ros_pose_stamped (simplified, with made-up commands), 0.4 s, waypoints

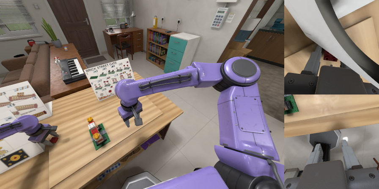R 380 -34 241, 0 0 -100, 37 -93 0, 45. L 500 485 29, 0 0 -100, 96 -29 0, 45. Base. Camera 129 -20 672, 69 -18 -70, -25 -97 0
right_pose: {position: {x: 0.3797, y: -0.0337, z: 0.2411}, orientation: {x: 0.982, y: 0.190, z: -0.002, w: 0.001}}
right_gripper: {position: 0.0454}
left_pose: {position: {x: 0.5004, y: 0.4846, z: 0.0287}, orientation: {x: -0.802, y: -0.597, z: 0.002, w: 0.001}}
left_gripper: {position: 0.0446}
base: {forward: 0.0000, left: 0.0000, turn_left: 0.000}

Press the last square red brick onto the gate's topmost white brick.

right_pose: {position: {x: 0.3803, y: -0.0337, z: 0.2404}, orientation: {x: 0.982, y: 0.191, z: 0.001, w: 0.000}}
left_pose: {position: {x: 0.5005, y: 0.4848, z: 0.0274}, orientation: {x: -0.802, y: -0.598, z: 0.001, w: 0.000}}
left_gripper: {position: 0.0046}
base: {forward: -0.0002, left: 0.0000, turn_left: -0.001}
